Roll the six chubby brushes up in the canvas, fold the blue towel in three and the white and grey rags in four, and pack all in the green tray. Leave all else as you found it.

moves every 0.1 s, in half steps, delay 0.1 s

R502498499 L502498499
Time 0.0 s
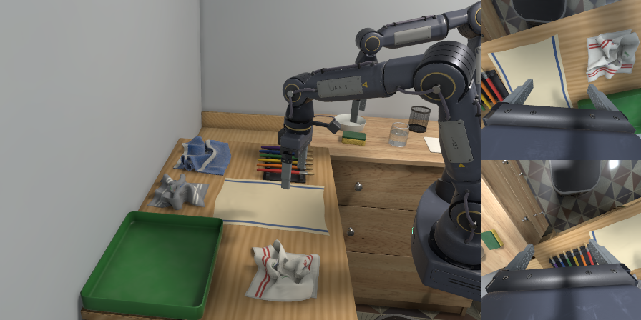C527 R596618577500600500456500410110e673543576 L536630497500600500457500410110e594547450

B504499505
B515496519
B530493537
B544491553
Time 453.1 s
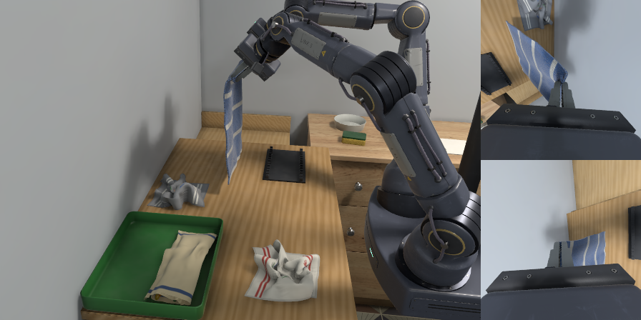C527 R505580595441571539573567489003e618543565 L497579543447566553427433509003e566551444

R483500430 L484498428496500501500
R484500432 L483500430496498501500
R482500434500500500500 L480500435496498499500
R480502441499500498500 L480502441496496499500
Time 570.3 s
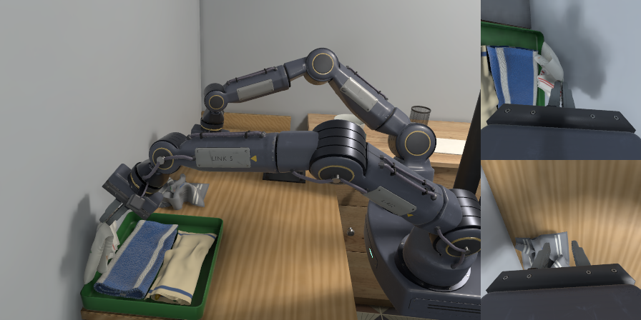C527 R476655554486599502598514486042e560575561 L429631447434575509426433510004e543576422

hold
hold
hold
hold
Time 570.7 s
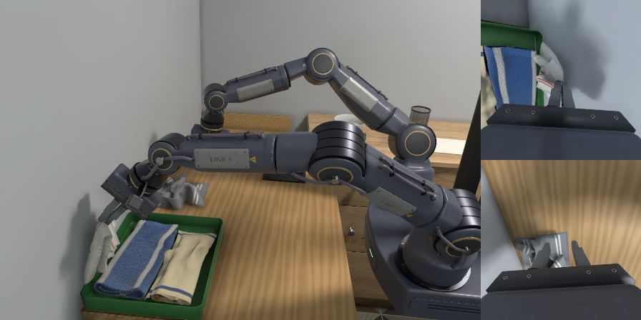C527 R476655554486599502598514486042e560575561 L428631447434575509426433510004e543576422

L504496501
hold
hold
L502498499
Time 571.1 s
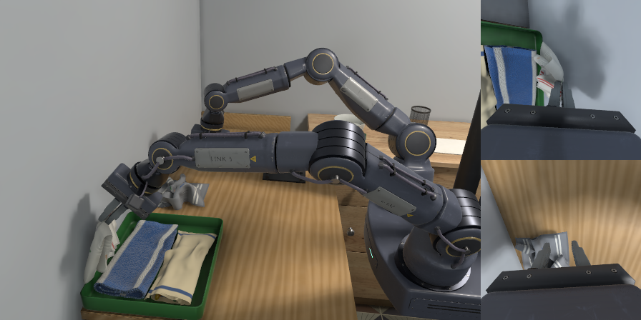C527 R476655554486599502598514486042e560575561 L428631447434575509426433510004e543576422

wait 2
L504500499
L508504500
L512510499
L516516498
L520520497
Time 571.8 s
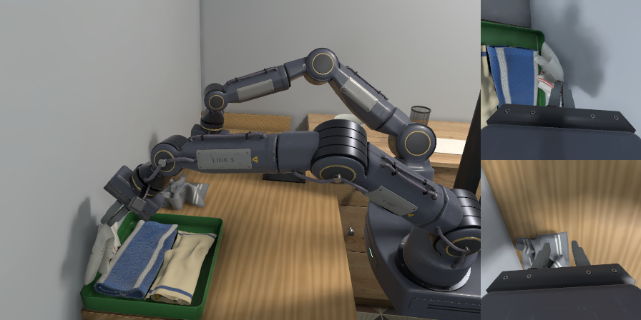C527 R476655554486599502598514486042e559575561 L430633447434574509426433510004e544574421

L524522498e507496486
L526522497501502502500
L528520497
L530518496
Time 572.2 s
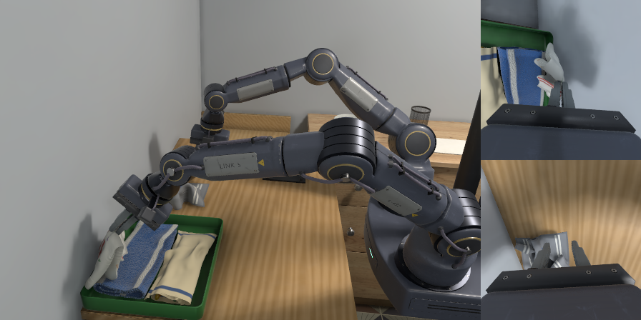C527 R476655554486599502598514486042e560575561 L435638446433574510427433511004e546572418

L530516496
L530518496501500502500
L529520498
L529522498
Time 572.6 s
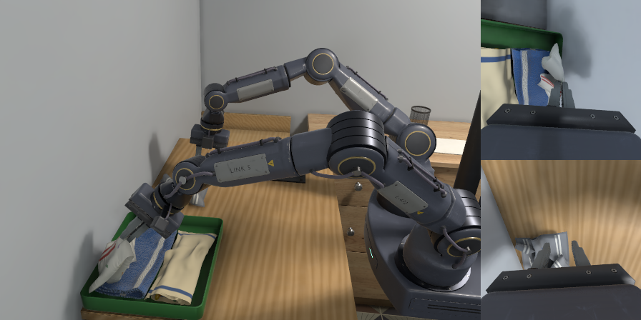C527 R476655554486599502598514486042e559575561 L441642446433573510427432511004e549568417

L526520497
L526520497
L526522497
L526524497
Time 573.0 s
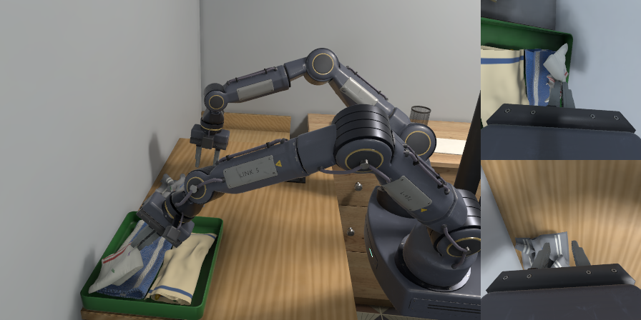C527 R476655554486599502598514486042e559575561 L446647445433573510427432511004e551566417

L526522497
L526522497
L526524497
L526526497499500498500
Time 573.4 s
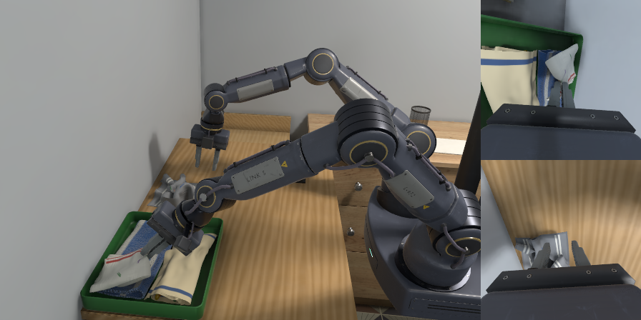C527 R476655554486599502598514486042e559575561 L450651444433573510427432511004e552565418

L524524498
L524520498
L520518497499500498500
L514512498
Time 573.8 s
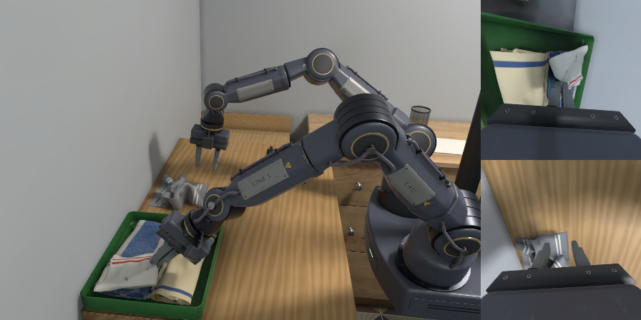C527 R476655554486599502598514486042e559575561 L455656444433574510427433511004e553563421

L510508499
hold
hold
hold
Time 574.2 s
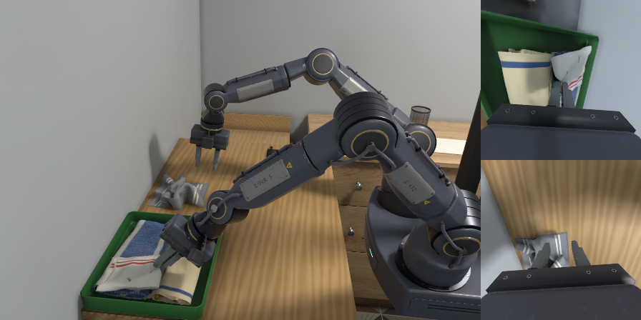C527 R476655554486599502598514486042e559575561 L456658443434574510426433511004e553563422

L502500499499500498500
L504502499499500496500
L504504499498498494500
L506504500497500490500
L507506502499500488500
